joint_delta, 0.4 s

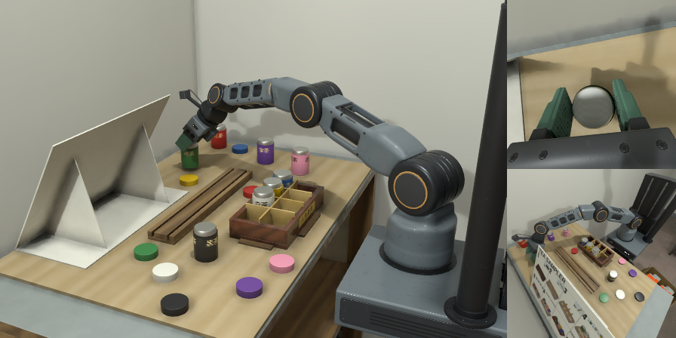R joints 23 65 40 25 40 142, 764 -250 893, 65 1 -76, 1 -100 -1, 51. Torso joints 422. Base. Camera -63 1099 1444, 39 -84 -38, -91 -41 0

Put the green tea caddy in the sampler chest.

R499300764622501295490 B500500500
